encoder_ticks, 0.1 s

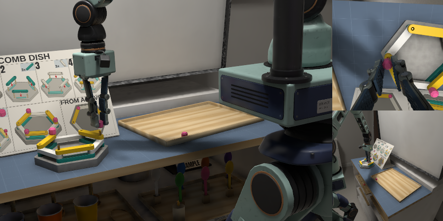R joints -42 44 -1 99 0 37 25, 416 340 103, 0 0 -100, -28 96 -1, 18. Torso joints 371. Base. Camera -672 683 416, 86 -43 -26, -46 -89 -4
1571,2550,2041,3170,2051,2472,2334,18,371,0,0,2048

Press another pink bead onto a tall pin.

1569,2550,2041,3173,2053,2464,2337,0,371,0,0,2048
